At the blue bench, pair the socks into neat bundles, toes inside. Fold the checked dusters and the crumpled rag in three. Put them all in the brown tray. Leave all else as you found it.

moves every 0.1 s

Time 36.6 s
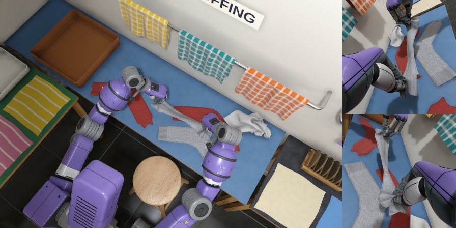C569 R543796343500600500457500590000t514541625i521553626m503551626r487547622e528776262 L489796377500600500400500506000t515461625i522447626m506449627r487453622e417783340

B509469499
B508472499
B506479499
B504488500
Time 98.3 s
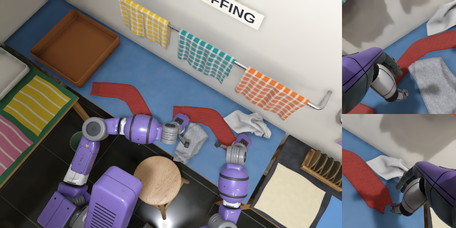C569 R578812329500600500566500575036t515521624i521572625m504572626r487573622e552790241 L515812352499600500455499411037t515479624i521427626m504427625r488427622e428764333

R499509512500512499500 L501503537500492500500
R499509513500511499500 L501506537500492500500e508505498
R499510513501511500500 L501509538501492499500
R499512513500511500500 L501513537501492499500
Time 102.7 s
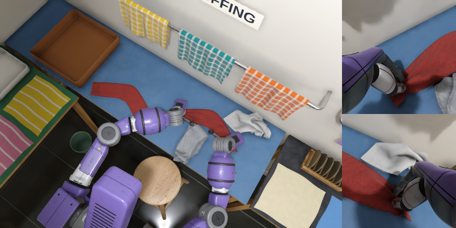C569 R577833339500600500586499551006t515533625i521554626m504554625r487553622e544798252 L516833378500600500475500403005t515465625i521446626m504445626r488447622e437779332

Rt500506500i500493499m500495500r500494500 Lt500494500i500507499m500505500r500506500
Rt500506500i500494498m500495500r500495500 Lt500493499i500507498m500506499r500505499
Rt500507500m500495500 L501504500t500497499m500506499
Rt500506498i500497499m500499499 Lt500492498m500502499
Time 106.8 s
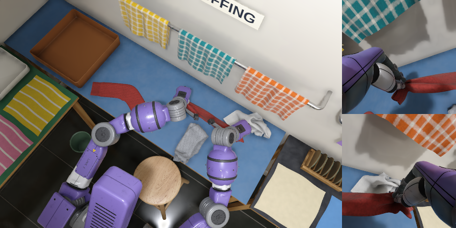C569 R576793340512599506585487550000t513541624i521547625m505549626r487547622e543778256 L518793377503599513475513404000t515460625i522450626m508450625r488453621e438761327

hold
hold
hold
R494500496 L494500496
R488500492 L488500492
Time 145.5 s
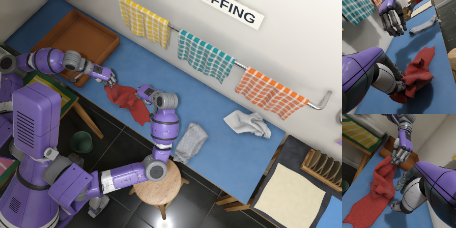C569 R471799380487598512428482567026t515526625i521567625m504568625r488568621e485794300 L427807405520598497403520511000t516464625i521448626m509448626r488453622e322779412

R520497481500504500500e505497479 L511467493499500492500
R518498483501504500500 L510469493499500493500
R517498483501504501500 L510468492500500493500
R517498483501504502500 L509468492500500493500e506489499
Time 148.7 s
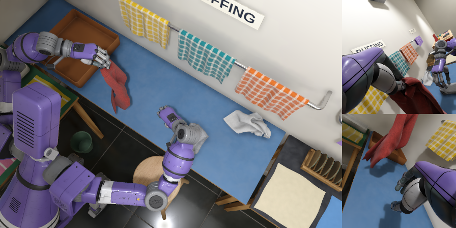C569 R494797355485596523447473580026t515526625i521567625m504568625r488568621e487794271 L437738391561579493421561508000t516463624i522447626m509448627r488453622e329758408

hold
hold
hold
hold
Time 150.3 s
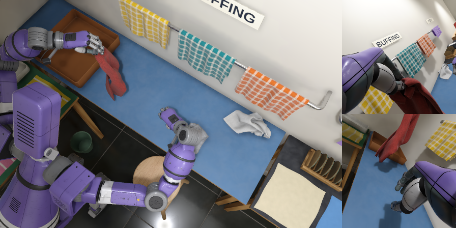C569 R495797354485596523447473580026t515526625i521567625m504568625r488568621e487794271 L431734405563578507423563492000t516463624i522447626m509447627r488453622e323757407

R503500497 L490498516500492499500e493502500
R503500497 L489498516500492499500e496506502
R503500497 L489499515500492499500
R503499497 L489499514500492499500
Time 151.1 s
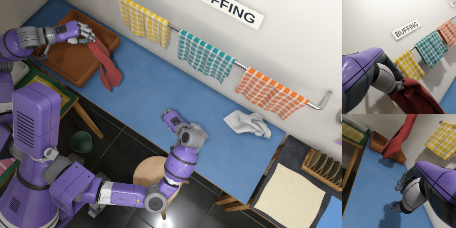C569 R498796351485596523447473580026t515526625i521567625m504568625r488568621e487793269 L421733418560576522428564474000t515462624i522447626m509447627r488453622e316759407

R504499496 L484502517500491500500e493507501
R505499495 L484503518500490500500e493508501
R505499495 L486504515500490500500
R504499495 L487504513500490500500
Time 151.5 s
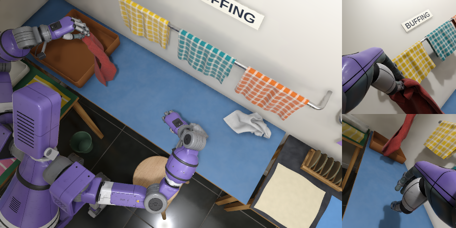C569 R500796349485596523447473580026t515526625i521567625m504568625r488568621e487793269 L414734425557576530432565465000t515462624i522448626m509447627r488453622e313762407

R503499495 L492504508500492500500
R503499496 L496505504500493501500
R504499496 L500508501
R503499497 L503511498499498502500
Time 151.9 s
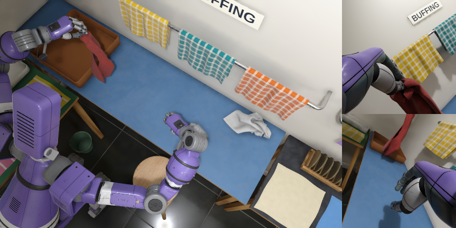C569 R501795347485596523447473580026t515526625i521567625m504568625r488568621e487793268 L412736428553577536436564458000t515462624i522448626m509447627r488453622e311762407

R503499497 L506516496498500502500
R502499497 L508517495499500502500
R502500497 L506512497499500501500
R501500499
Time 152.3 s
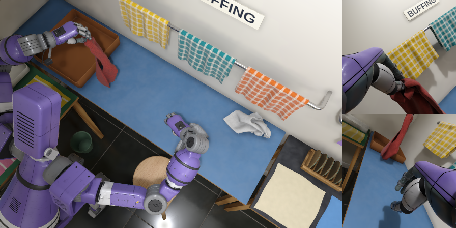C569 R502795346485596523447473580026t515526625i521567625m504568625r488568621e487792268 L414743426551579534434562457000t515462624i522448626m509447627r488453622e312764407

R500500500 L500500500
hold
L500501500
R501500499 L503507497500500501500
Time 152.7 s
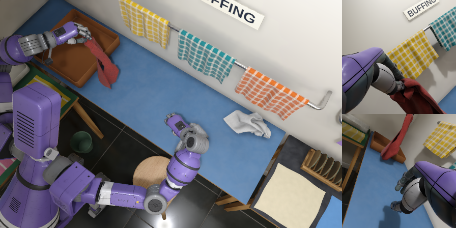C569 R502795346485596523447473580026t515526625i521567625m504568625r488568621e487792268 L414743426552579534434562457000t515462624i522448626m509447627r488453622e312764407

R502499498 L508515495499500501500
R502499497 L512519493499500502500
R502499497 L512518492499500502500
R502500497 L512515491
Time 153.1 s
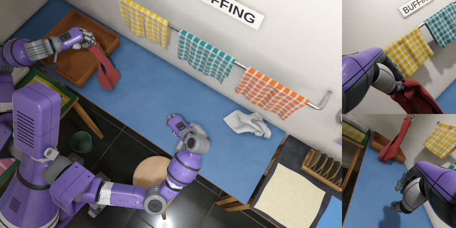C569 R503795345485596523447473580026t515526625i521567625m504568625r488568621e487792268 L418749424550580533433560456000t515462624i522448626m509447627r488453622e314765408

R502499497 L511514492499501501500e505500501
R502499497 L512511492499502502500
R502499497 L513510491499502502500
L514509491499502501500
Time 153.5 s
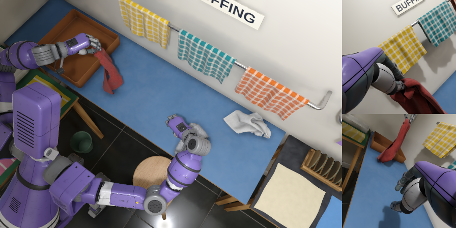C569 R504794344485596523447473580026t515526625i521567625m504568625r488568621e487792267 L423754420549582531431558457000t515462624i522448626m509447627r488453622e318765409

R501500498 L514509490499502501500
R501500498 L515508489
R501499497 L516507489499501501500
R501499498 L517507489499502501500
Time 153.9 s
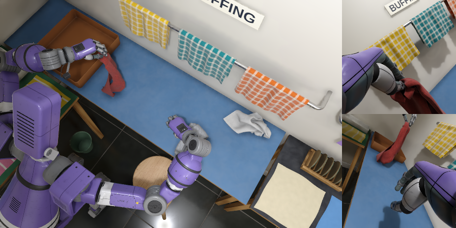C569 R504794343485596523447473580026t515526625i521567625m504568625r488568621e487792267 L429758415548583529429556457000t515462624i522448626m509447627r488453622e323765410

R501500498 L516506489499502501500
R501500498 L516506489499502501500
R501500498 L516505489500502501500e514495499
R501500498 L515505489500503501500
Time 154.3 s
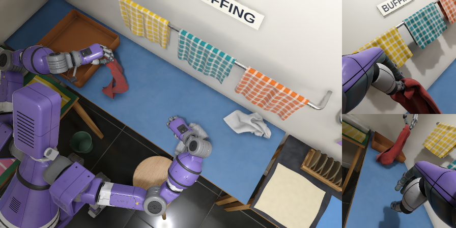C569 R504794342485596523447473580026t515526625i521567625m504568625r488568621e487792267 L436761411547584527427555459000t515462624i522448626m509447627r488453622e329764410

R501500498 L515504489500504501500
R502500498 L515504489499504501500
R502500498 L516504489499504501500
R501500498 L516504489499504501500
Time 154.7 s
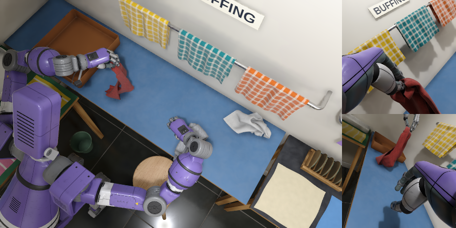C569 R505794341485596523447473580026t515526625i521567625m504568625r488568621e487792266 L443762406548585524424553463000t515462624i522448626m509447627r488453622e335764410

R501500498 L515503489500504501500
R501500498 L515503488500504501500
R501500498 L516502489499504501500
R501500498 L515502490499504501500
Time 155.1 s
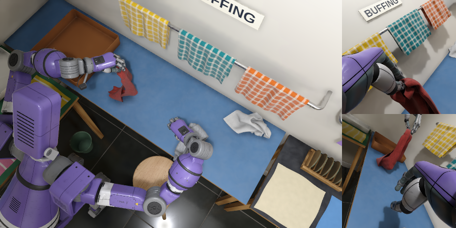C569 R506794340485596523447473580026t515526625i521567625m504568625r488568621e486792266 L449764401547586520421551467000t515462624i522448626m509447627r488453622e341764409

R501500498 L514502490500503501500e511496497
R501500498 L511501492500502501500
L509500493500502500500
L505500496500502500500
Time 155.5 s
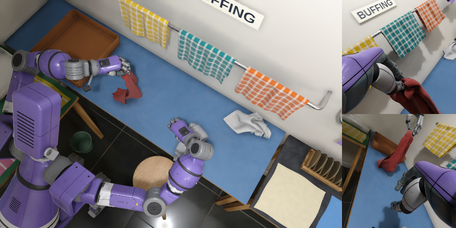C569 R506794340485596523447473580026t515526625i521567625m504568625r488568621e486792266 L453764398547586519419550469000t515462624i522448626m509447627r488453622e346763408

R500500500
hold
hold
hold
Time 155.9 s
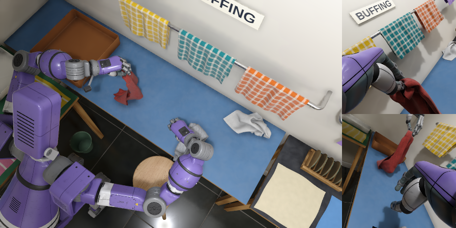C569 R506794340485596523447473580026t515526625i521567625m504568625r488568621e486792266 L454764397547586518419550470000t515462624i522448626m509447627r488453622e346763408

hold
hold
hold
hold
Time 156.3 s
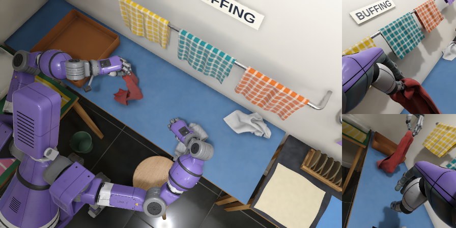C569 R506794340485596523447473580026t515526625i521567625m504568625r488568621e486792266 L454764397547586518419550470000t515462624i522448626m509447627r488453622e346763408

R501500498 L504503498499501501500
R502499497 L508507496
R503499495 L513512493500502501500
R503498495 L516515492500503502500
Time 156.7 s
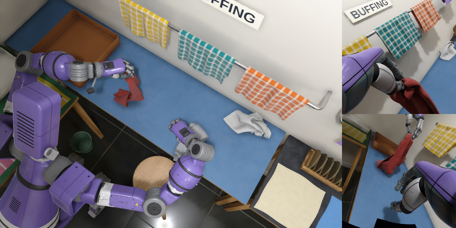C569 R507794338485596523447473580026t515526625i521567625m504568625r488568621e486791265 L457767396546587517418549471000t515462624i522448626m509447627r488453622e349764407

R503499494 L518517491499504502500
R504499494 L518517491499504502500
R504499494 L517516491499504502500
R504498494 L516516491499503502500
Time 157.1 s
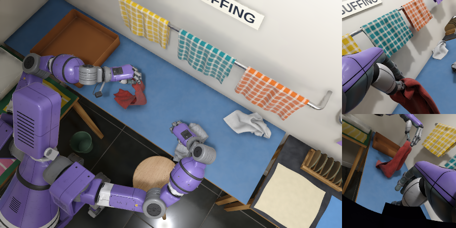C569 R508794336485596523447473580026t515526625i521567625m504568625r488568621e486791264 L464774392544589513415546475000t515462624i522448626m509447627r488453622e355767406

R504498494 L517517492499503502500e514504496
R504499494 L517517492499504502500
R504499495 L517517492500504502500
R504500495 L517518492500504501500
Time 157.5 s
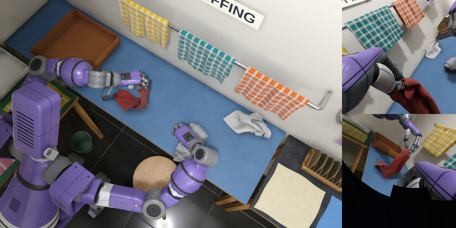C569 R510793334485596523447473580026t515526625i521567625m504568625r488568621e486790264 L471781388542590510412543479000t515462624i522448626m509447627r488453622e361769405

R504499496 L517517492500505501500
R504499495 L516518493499505502500
R504499496 L516519493499505502500
R504500496 L516518493500505501500
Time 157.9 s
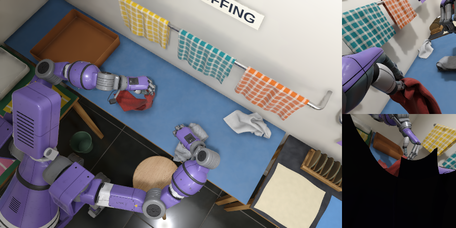C569 R512792332485596523447473580026t515526625i521567625m504568625r488568621e486790264 L479789385540591506410541486000t516462624i521448626m509447627r488453622e367773402

R504500496 L516519493500505501500
R504500495 L516518493500504502500
R504499495 L517518493500504502500e514506492
R504499495 L517516492500505502500e515504491
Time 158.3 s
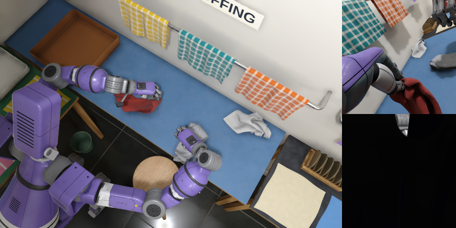C569 R513792330485596523447473580026t515526625i521567625m504568625r488568621e486790264 L485797382538592503408538492000t516462624i521448626m509447627r488453622e373776400

R504499495 L517515492500505502500e515504490
R504499495 L518515492500505502500
R504500494 L519515491500505502500
R505500494 L519515491500505502500e517503486
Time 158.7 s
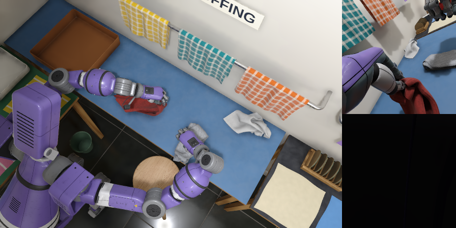C569 R515792327485596523447473580026t515526625i521567625m504568625r488568621e486789264 L493803378535594500406535498000t516462624i521448626m509447627r488453622e380779395

R505499494 L519513491500505502500e518498484
R505499494 L519512491500504502500e520500482
R505499494 L518512491500504502500e520504481
R504500494 L516511492500504502500e517503482
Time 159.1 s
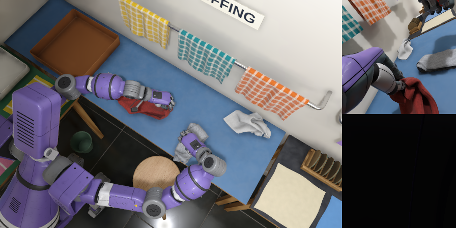C569 R517792325485596523447472580026t515526625i521567625m504568625r488568621e486788265 L500808374532595498405532504000t516462624i521448626m509447627r488453622e388779387

R503500496 L514508494500503501500e514500484
R502500496 L510505496500502501500e511499487
L506503498
R501500499
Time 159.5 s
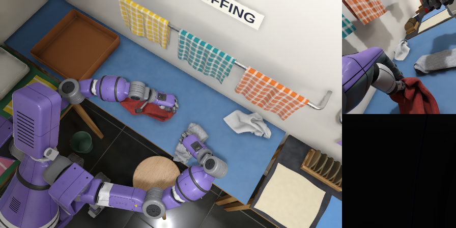C569 R518792324485596523447473580026t515526625i521567625m504568625r488568621e486788264 L504811373530595497405530507000t516462624i521448626m509447627r488453622e393779382

hold
hold
hold
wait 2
R499500501501501500500 L497494501500501499500
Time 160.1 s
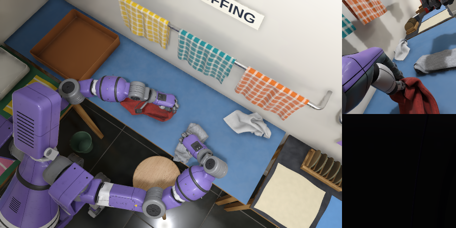C569 R518792324485596523447473580026t515526625i521567625m504568625r488568621e486788265 L504810373530595497405531507000t516462624i521447626m509447627r488453622e393779382

R498500502 L493487502500502498500
R497500503500502500500 L488479504500503498500
R496500505500502501500 L484476505500503498500
R496500505501502501500 L483473506500503497500e483481516
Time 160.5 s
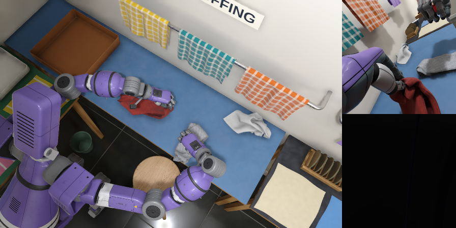C569 R517792325485596524449472581026t515526625i521567625m504568625r488568621e486789263 L499802374534594496406534510000t516462624i521447626m509447627r488453622e388777387

R496500505501502500500 L483473506499503497500e481481515
R496500504501503500500 L483473505499504497500e484485513
R496501505501503501500 L482474504499504498500
R496501505501502501500 L482474504500503498500
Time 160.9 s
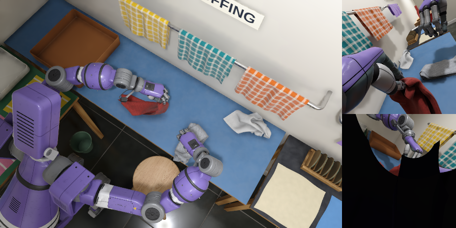C569 R515792327485595526453470583026t515526625i521567625m504568625r488568621e485789261 L492791376537593494408538515000t516462624i521447626m509447627r488453622e381770393

R496500505501502500500 L482474504500503497500
R496500505501502500500 L482474504500504497500
R497500505501502501500 L482475504499504498500
R497501505501502501500 L482475504499504498500
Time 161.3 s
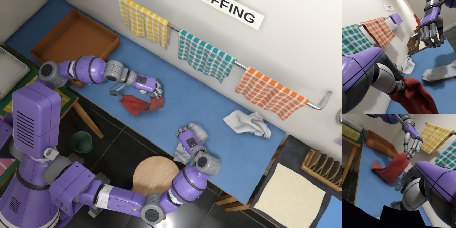C569 R514792329485595527455469584026t515526625i521567625m504568625r488568621e485790259 L485780378540591492411541519000t516462624i521447626m509447627r488453622e374768397

R497501505501502500500 L482474505499504497500
R496500505501502500500 L481473504499504497500e485493507
R496500505e499498495 L481472504499504497500e485492508
R497501504500502501500 L481471504499504497500e485495506
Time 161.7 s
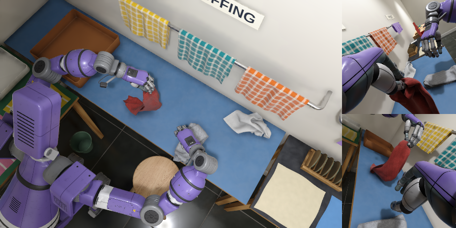C569 R512792332486595528457468585026t515526625i521567625m504568625r488568621e485790258 L477769380544589489414546523000t516462624i521447626m509447627r488453622e368765400

R498500504 L481471504498505496500e489494505
R497501505501501500500 L481472504498505497500e491497504
R497501505501501500500 L481472505499505497500e491501504
R497499504501502500500 L480469504499505497500e491498503
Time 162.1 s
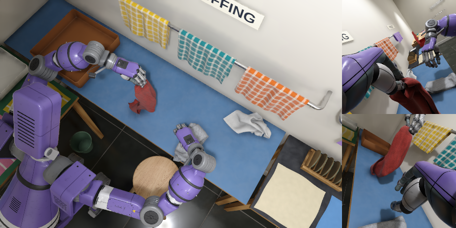C569 R511792333486595529459467585026t515526625i521567625m504568625r488568621e484790257 L469757381548586484418550528000t516462624i522447626m509447627r488453622e364764402

R497500504 L479472503499505497500e490497503
R497501505501501500500 L480475503498504497500e490496503
R497501506501501501500 L480476503498505497500
R497500505 L479477501499505496500
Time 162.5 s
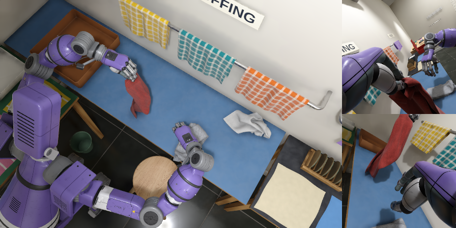C569 R510793336486594531461466586026t515526625i521567625m504568625r488568621e484790256 L461746382550584479423555532000t516462624i522447626m509447627r488453622e360762403

R496501505500502500500 L478480501499505496500t504463480
R496501506 L478484500499505497500
R496500506501501500500 L477487499499505497500
R495501507 L475491497499506498500
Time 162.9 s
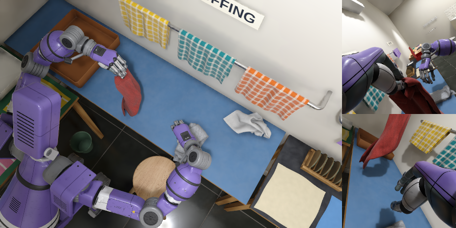C569 R508793338486594532462466586026t515526625i521567625m504568625r488568621e484790256 L451739382553581474428559537000t516462624i522447626m509447627r488453622e355763405

R494501507500499500500 L473493496499507499500
R493501508499498500500 L470493494499508499500
R493501509499497499500 L468494492499508499500e483505506
R492502510499497499500 L467495491499508499500e481505506
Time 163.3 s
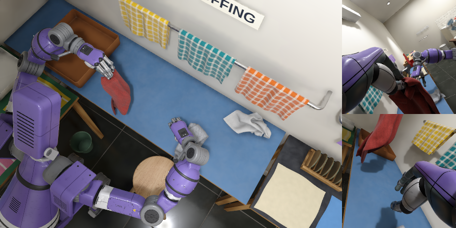C569 R505793341486594530459467585026t515526625i521567625m504568625r488568621e484791257 L439737379551580468433560543000t517462624i522447626m509447627r488453622e349765408

R492502510499498499500e503501509 L467495489499509499500e483505504
R493502509499498500500 L472497489499509500500
R493502509498497500500 L477500488499508500500
R493500508498496499500 L481503487500506501500
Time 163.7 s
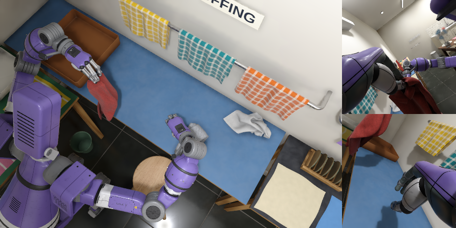C569 R502794345486595527456469584026t515526625i521567625m504568625r488568621e485792261 L427736374548579462439562550000t517462624i522447626m509447627r488453622e343768410

R493501506498495498500 L485510488502504502500
R494502505498494498500 L488517488502503503500
R495502505497494499500 L489525489502503503500
R495502505497495499500 L490529491502502503500e486514504
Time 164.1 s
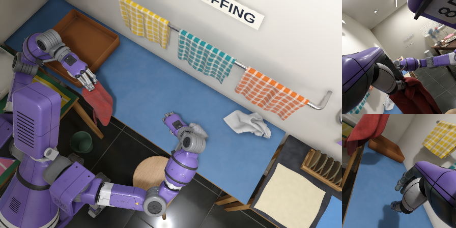C569 R500795347486596523449473581026t515526625i521567625m504568625r488568621e486792266 L422744369544582462439558554000t517462624i521447626m509447627r488453622e339772411

R495501503498495499500 L492529493502502503500e488513503
R495501502499496499500 L494526494e489513503
R497501501499497499500 L497520496501502501500
L499512499501501501500
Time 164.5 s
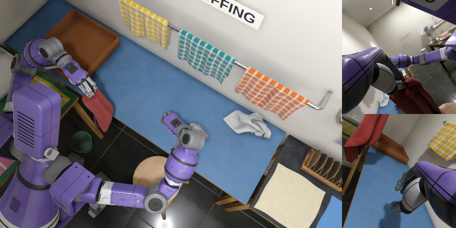C569 R498796348486597520444475579026t515526625i521567625m504568625r488568621e487793269 L420754367541583463439555556000t517462624i521447626m509447627r488453622e335777412

R500499500
hold
hold
L500500500
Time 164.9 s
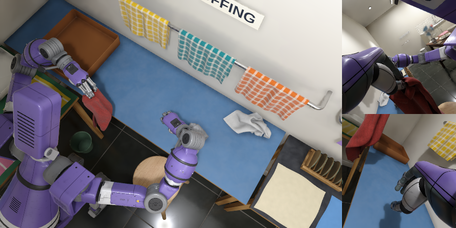C569 R498795348486597520444476579026t515526625i521567625m504568625r488568621e487793269 L420754367541584463439555557000t517462624i521447626m509447627r488453622e334777412

hold
hold
hold
hold
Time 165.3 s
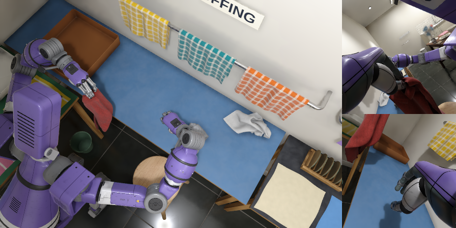C569 R498795348486597520444476579026t515526625i521567625m504568625r488568621e487793269 L420754367541584463439555557000t517462624i521447626m509447627r488453622e334777412

hold
hold
hold
hold
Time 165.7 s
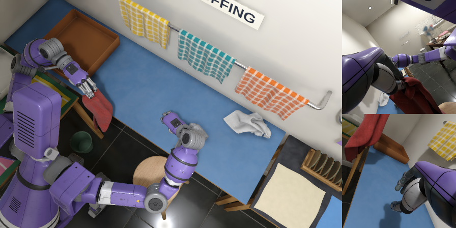C569 R498795348486597520444476579026t515526625i521567625m504568625r488568621e487793269 L420754367541584463439555557000t517462624i521447626m509447627r488453622e334777412

hold
hold
hold
hold
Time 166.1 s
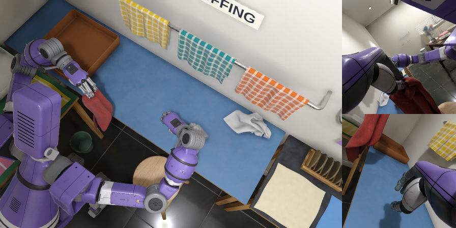C569 R498795348486597520444476579026t515526625i521567625m504568625r488568621e487793269 L420754367541584463439555557000t517462624i521447626m509447627r488453622e334777412

hold
hold
hold
hold
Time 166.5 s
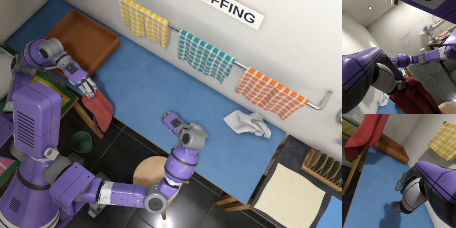C569 R498795348486597520444476579026t515526625i521567625m504568625r488568621e487793269 L420754367541584463439555557000t517462624i521447626m509447627r488453622e334777412

hold
hold
hold
hold
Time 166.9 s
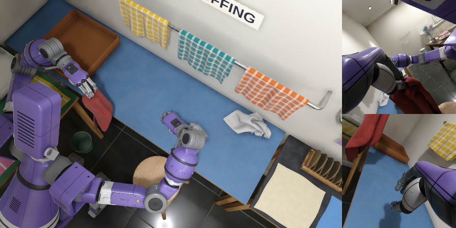C569 R498795348486597520444476579026t515526625i521567625m504568625r488568621e487793269 L420754367541584463439555557000t517462624i521447626m509447627r488453622e334777412

hold
hold
hold
hold
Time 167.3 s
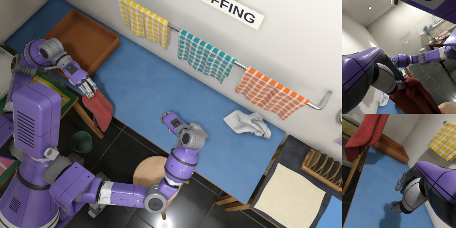C569 R498795348486597520444476579026t515526625i521567625m504568625r488568621e487793269 L420754367541584463439555557000t517462624i521447626m509447627r488453622e334777412

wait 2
R500500501 L500500501
R501500503 L501500502 B498500500
R503500505 L503500505 B495500500
R504500506 L504500506 B492500500
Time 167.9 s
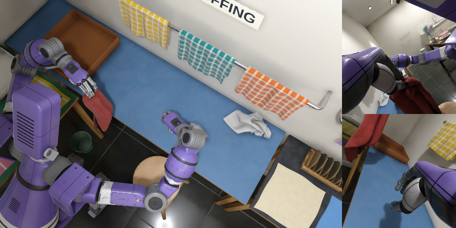C569 R498795348486597520444475579026t515526625i521567625m504568625r488568621e487793270 L420754368541584463438555557000t517462624i521447626m509447627r488453622e334777412

R505500507 L505500507 B490500500
R507500510 L507500510 B488500500
R508500511 L508500511 B486500500
R508500512 L508499512 B485500500
